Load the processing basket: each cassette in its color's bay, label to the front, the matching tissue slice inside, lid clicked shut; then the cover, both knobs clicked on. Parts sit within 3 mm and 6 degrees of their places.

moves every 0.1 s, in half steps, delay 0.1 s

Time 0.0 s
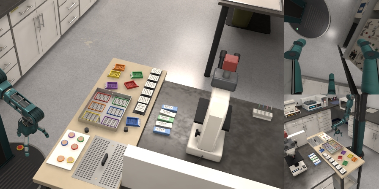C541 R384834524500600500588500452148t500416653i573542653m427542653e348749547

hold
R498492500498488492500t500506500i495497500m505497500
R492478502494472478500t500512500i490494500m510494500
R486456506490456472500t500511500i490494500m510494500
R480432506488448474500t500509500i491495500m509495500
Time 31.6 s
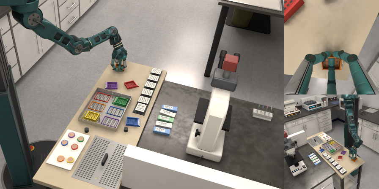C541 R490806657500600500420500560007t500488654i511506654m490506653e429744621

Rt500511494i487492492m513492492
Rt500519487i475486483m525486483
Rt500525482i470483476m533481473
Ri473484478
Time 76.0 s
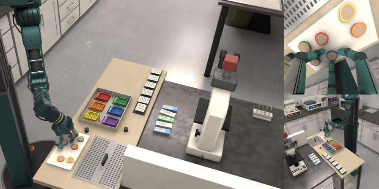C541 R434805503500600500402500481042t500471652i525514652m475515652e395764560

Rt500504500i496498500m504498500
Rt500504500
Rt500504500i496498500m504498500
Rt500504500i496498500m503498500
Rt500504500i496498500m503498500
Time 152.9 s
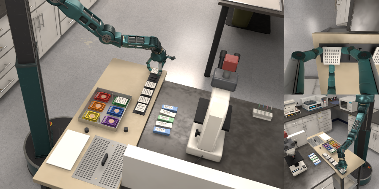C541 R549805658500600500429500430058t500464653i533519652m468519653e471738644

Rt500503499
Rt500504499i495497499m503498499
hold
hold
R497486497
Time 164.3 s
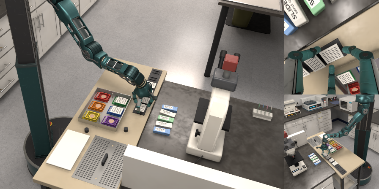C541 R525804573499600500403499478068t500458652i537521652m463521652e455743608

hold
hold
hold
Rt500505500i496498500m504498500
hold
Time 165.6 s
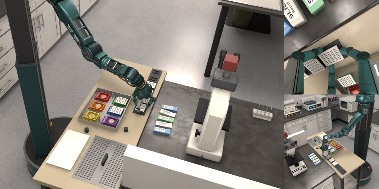C541 R525805573500600499403500477056t500464652i530517652m468519652e455743608

Rm504497499
Rm504497499
hold
R500492500
R500480500501498501500
R498462496503490503500
R498444493503480503500
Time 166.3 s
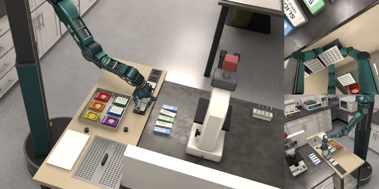C541 R525803573499600500403499477056t500464652i530518652m468519652e455743608

R492442490502470507500i499499500m503497499
R481454491499460513500m503497499
R473472492499450516500m503497499
R467486489498440517500m503497499
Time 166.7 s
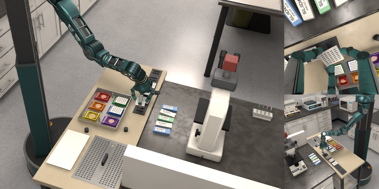C541 R523793571494600500410495457056t500464652i531518652m468519652e458738604

R465494488497434516500m503497500
R467496483499430513500m503497500
R472498480499428510500m503497499
R476500479499426504500m503496499
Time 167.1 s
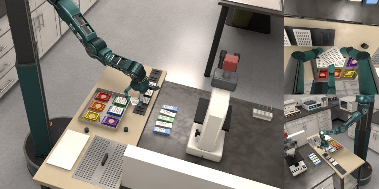C541 R516791568485599493440486421056t500464652i531518652m468519653e462730599

R479502478499424501500m503496499
R483500477500426500500i499499500m503497499
R487500475499426499500m503496499
R490500472498426496500m503496499
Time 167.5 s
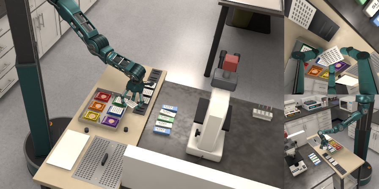C541 R511791563490598485490484402056t500464652i531518652m468519653e465724596

R492502474500424494500m503497499
R493502472500424494500m503497499
R493500472500426494500m503497499
R492500474500426494500m503497499
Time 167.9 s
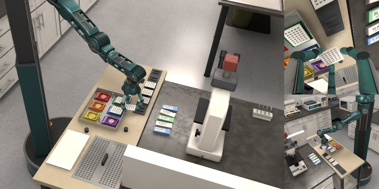C541 R510791557503598482542483411056t500464652i531518652m468519653e466719593

R489500477500426494500m503497499
R483500480503426497500m503497499
R479500481504424498500m503497499
R474500484504424501500m503497499
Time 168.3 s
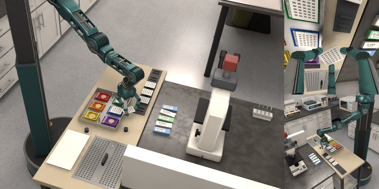C541 R508791552515598488582481445056t500464652i531518652m468519652e465719592

R467502489507426504500m503497499
R463500493509426505500m503497499
R456498498509426505500m503497499
R449498500509426505500m503497499
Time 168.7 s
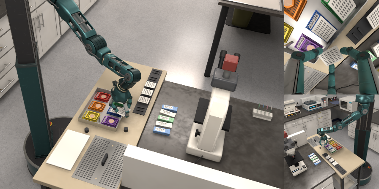C541 R501791549516599503599484495056t500464652i531518652m468519652e461723592

R445498501510426504500m503497499
R442498504510426501500m503497499
R444496506507426498500m503497499
R441498506504426498500m503497499
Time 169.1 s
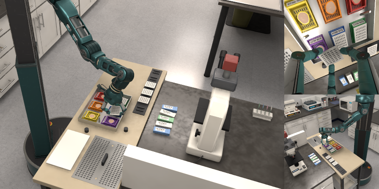C541 R490791550509598517587484546056t500464652i531518652m468519652e454735595

R442500507500426497500i499499500m503497499
R442500507497428494500i499499500m503497499
R444500506493430493500i499498499m503497499
R448502504490434493500i499498499m503497499
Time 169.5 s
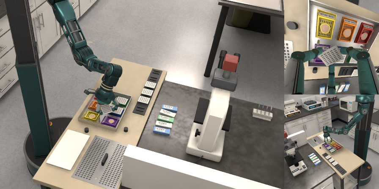C541 R477791551502598520551482584056t500464652i531518652m468519652e443747602

R452504503488438495500i499498499m503497499
R459504501486444495500i500499500m503497499
R465504500484450497500i500499500m503497499
R470506500484456497500i500499500m503497499
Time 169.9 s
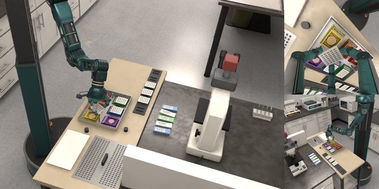C541 R467791551498599511508489599056t500464652i531518652m468519652e432757611

R476510497487464496500i499498500m503497499
R481518497491474498500i499498500m503497499
R487522499494482497500i499498500m503497499
R493522499497490497500i499498500m503497500
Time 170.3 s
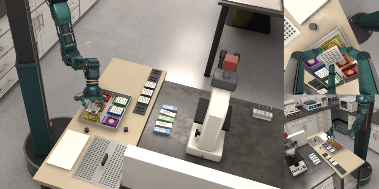C541 R462793550499600501481498598056t500464652i531518652m468519652e424761617

R497518500i499498500m503497500
R500508500500498500500i499498499m503497499
Ri500498500m503496499
Rt500503500i500498500m503496499
